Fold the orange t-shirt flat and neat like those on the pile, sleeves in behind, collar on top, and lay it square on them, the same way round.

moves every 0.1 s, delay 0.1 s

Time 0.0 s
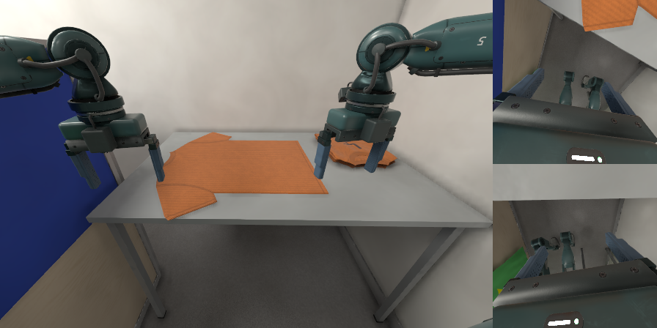C531 R551557328501600500598499521110e605499275 L441558320500600500598500520110e391515265 E489530

hold
E500510
E500536
E500568
E500595
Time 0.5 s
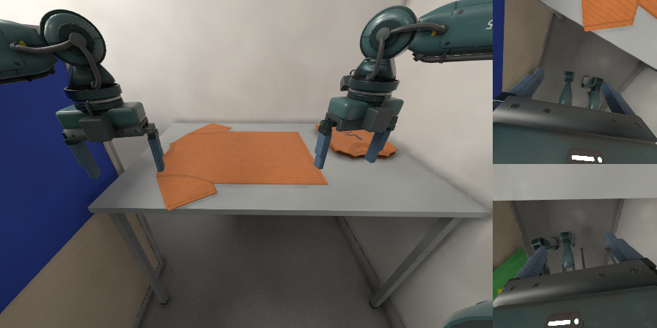C538 R551553328501600500598499521110e605496276 L441555321500600500598500520110e391512266 E489537

E500603
E500590
E500560
hold
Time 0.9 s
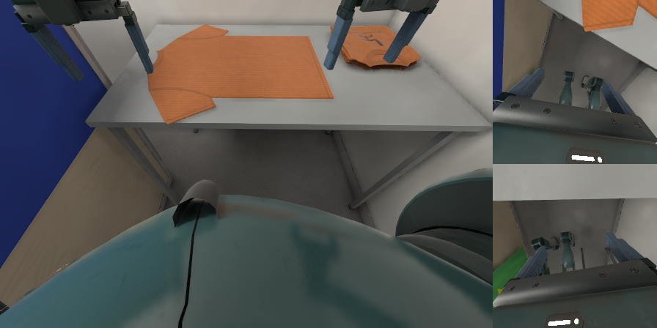C560 R551544332501600500598499521110e605487280 L441546325500600500598500520110e391503270 E489560

hold
hold
hold
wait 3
B507498494
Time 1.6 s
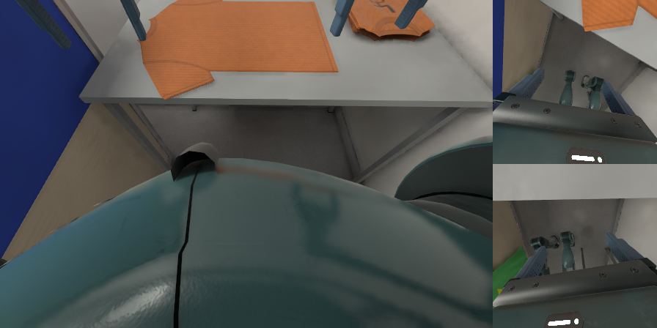C563 R551543332501600500598499521110e605486280 L441545325500600500598500520110e391502270 E489562

B521495484
B536491472
B547488463
B552486458
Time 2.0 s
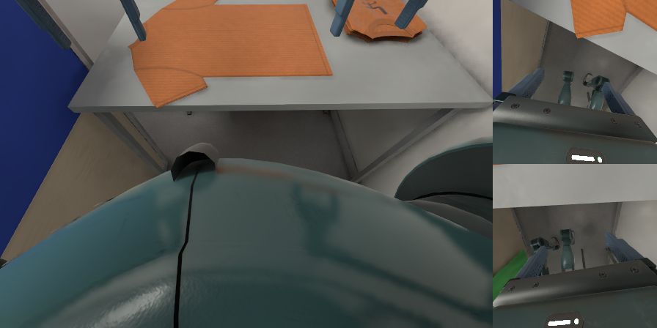C563 R551543332501600500598499521110e605486280 L441545325500600500598500520110e391502270 E489562

B553486458
B548487462
B539490469
B526493479
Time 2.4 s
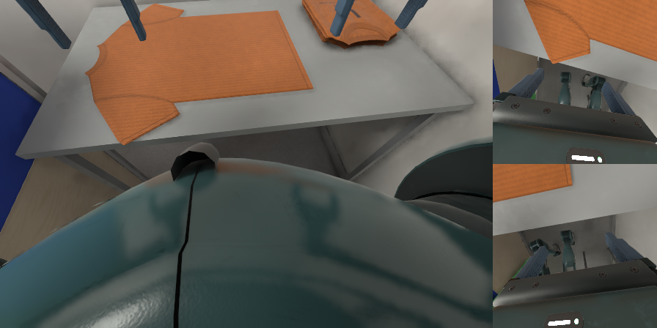C563 R551544332501600499598500521110e605486281 L441545325500600499598500520110e392502273 E489562

hold
hold
hold
hold
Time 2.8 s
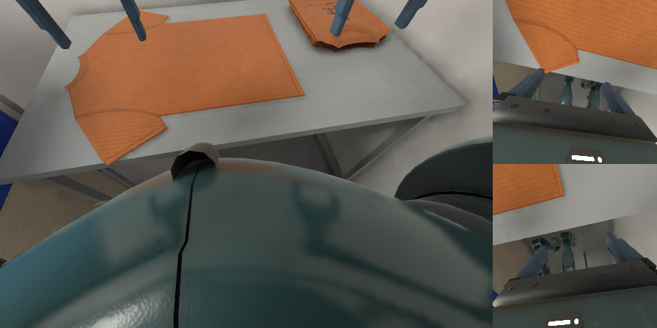C563 R551543332500600499598500521110e605486280 L441545325500600499598500520110e391502270 E489562

hold
hold
hold
hold
R500501500e501498501 L500501500e499498500
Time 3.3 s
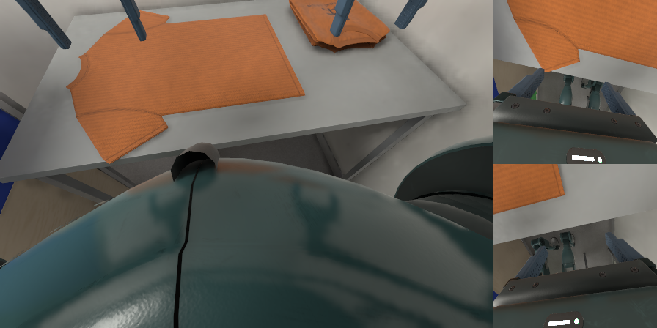C563 R551543332501600500598499521110e605486280 L441545325500600500598500520110e391502270 E489562

Re501495501 Le498496500
Re501492502 Le498494501
Re502490503 Le497492501
Re502488504 Le497490501
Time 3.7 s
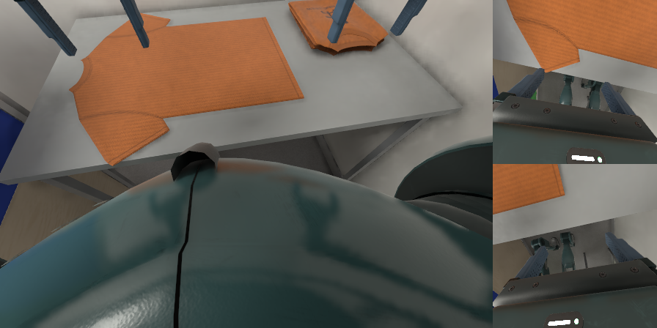C563 R551547332501600500598499521110e605487281 L441548325500600499598500520110e391504270 E489562

R500501500e502487504 Le497489501
Re502486504 L500501500e497489502
Re501485505 Le497488502
Re501485505 Le497488502
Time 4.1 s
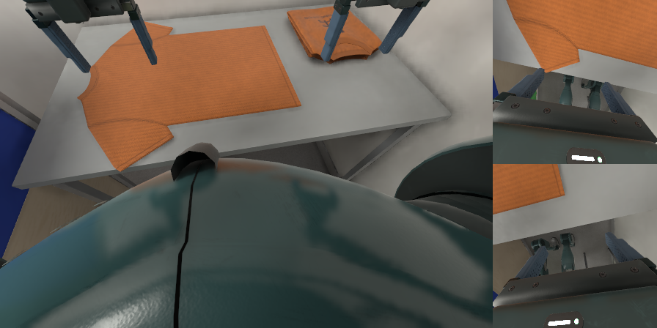C563 R551556332501600499598500521110e606489283 L441558325500600499598500520110e389507271 E489562

Re501485505 Le498488502
R500500501e500486505 Le498488502
Re500487505 Le498489502
R500500500e500489504 Le499491501
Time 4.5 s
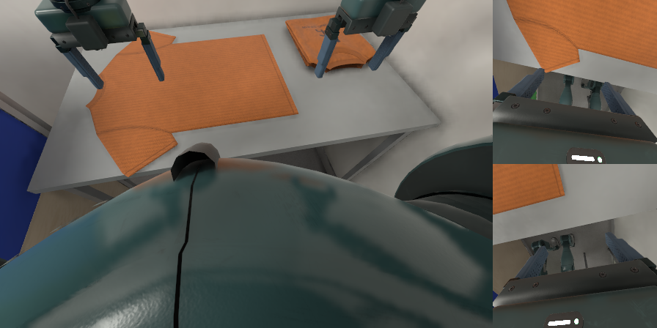C563 R551565332501600499598499521110e606491285 L441566325500600500598500520110e388510272 E489562

Re500491503 L500499500e499493501
R500499500e500493502 Le499495501
Re500496501
hold
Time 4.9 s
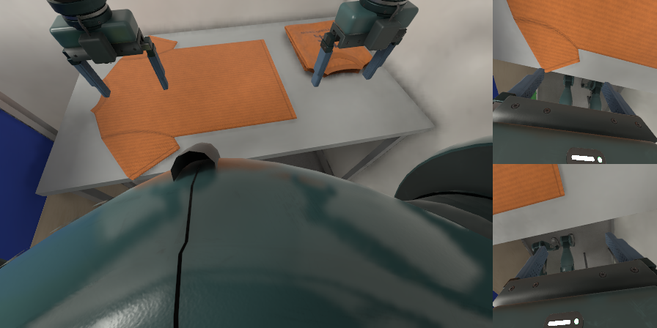C563 R551568333500600500598500521110e606492286 L441570325500600500598500520110e388512272 E489562

hold
hold
E503496
E513477
E529449
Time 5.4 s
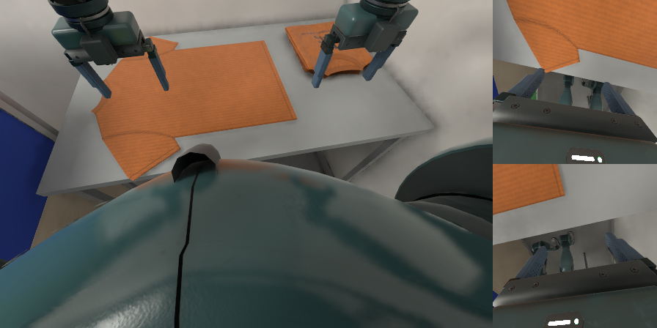C562 R551568332501600500598500520110e606492285 L441570325500600500598500519110e388512273 E489561

E541428
E541427
E529448
hold
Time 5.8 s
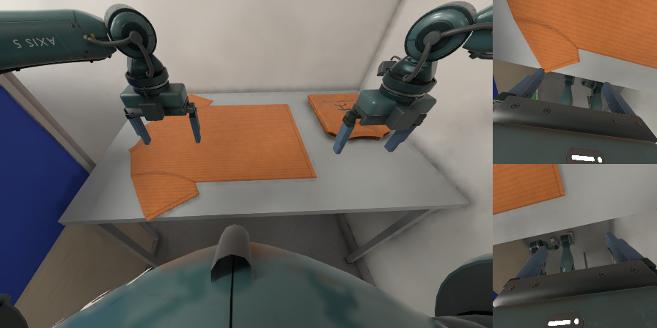C546 R567575320500600499600500505110e614498265 L457576330500600500600500504110e396518286 E498546

hold
hold
hold
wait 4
R500501500e500496502 L500501500e500496501
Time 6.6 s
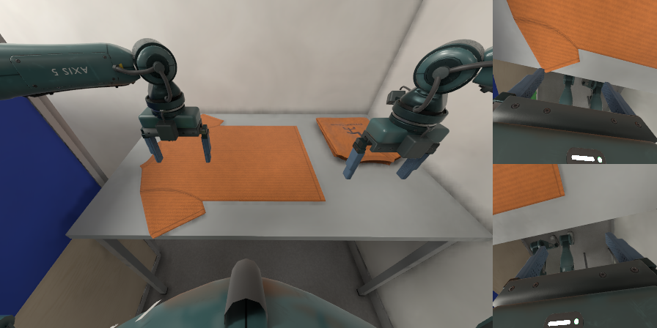C543 R570576317500600499600500502110e615500261 L460578331500600500600500500110e398520289 E500542

Re500492504 Le500493502
Re500490505 Le500492502
Re500489505 L500501500e500492502
Re500487506 Le500490502
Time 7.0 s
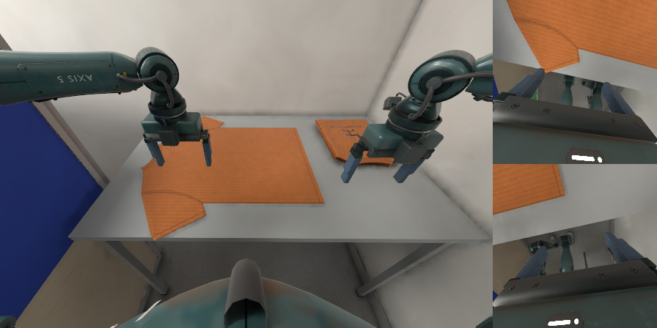C543 R570581317500600499600500502110e615500262 L460582331500600499600500500110e398521290 E500542

Re500486507 Le500489503
Re500485508 Le500489503
Re499485508 Le500488503
Re499486508 Le500489503
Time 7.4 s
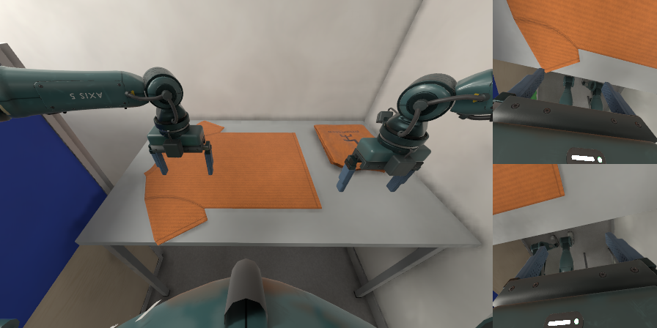C543 R570589317500600499600500502110e615503266 L460591331500600499600500500110e398524291 E500542

R500500500e499487507 Le501490502
Re499489506 L500500500e501492502
R500499500e499492504 Le501494501
Re499495503
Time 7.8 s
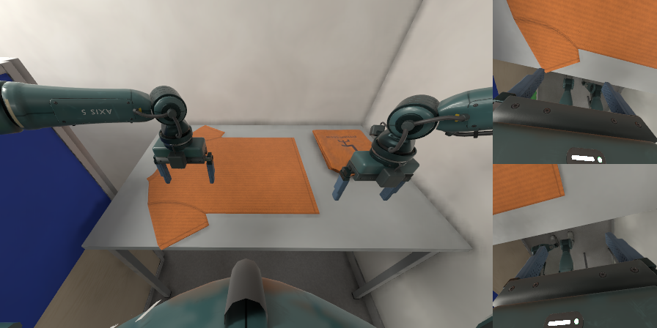C543 R570596317500600499600500502110e614505268 L460598331500600499600500500110e398528292 E500542

hold
hold
hold
hold
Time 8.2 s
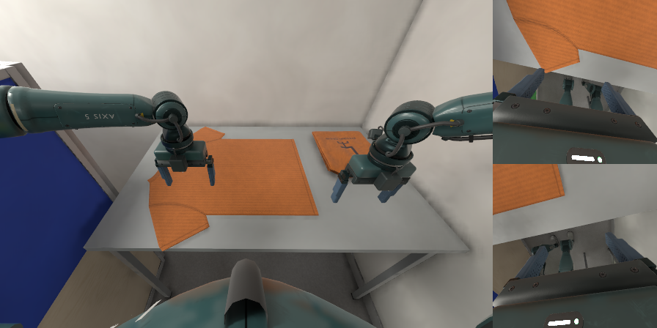C543 R570598317500600499600500502110e614506269 L460599331500600500600500500110e398529292 E500542

hold
R502499501500502500500 L500499500
R507498502501504500500
R513497503502506499500
R519496504502509499500
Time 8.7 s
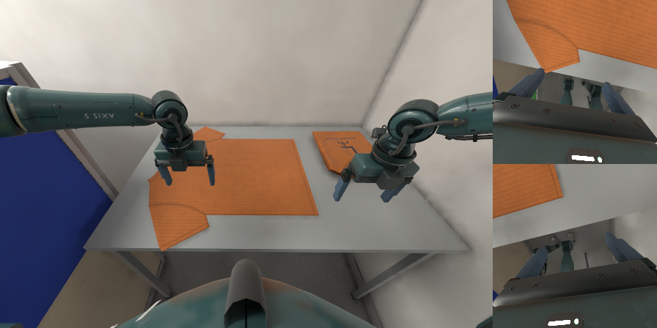C543 R572597317501600500600499498110e615506268 L460599331500600500600500500110e398528292 E500542

R524495505503513500500
R530495504503516500500e512502480
R534495502503518500500e512503478
R537496501504520501500e514507476
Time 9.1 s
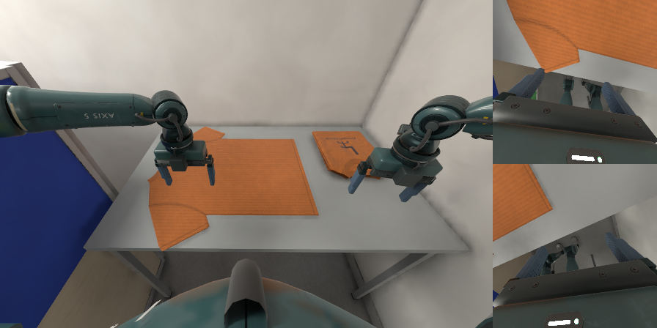C543 R583595319501600504597500477110e619507261 L460599331500600500600500500110e398528292 E500542

R539498500504522502500
R539501497503524503500
R538504495502525504500
R536509493502526505500
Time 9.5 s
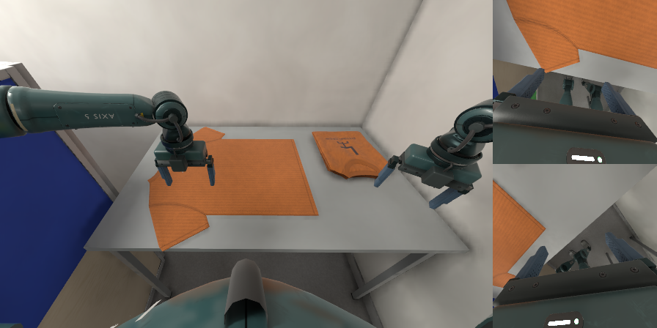C543 R600595319500600509584505446110e626512250 L460599331500600500600500500110e398529292 E500542

R533514492501526506500e513527477
R526519491500526507500e512531479
R519525491499525508500e510535484
R511529494498523509500e508538489
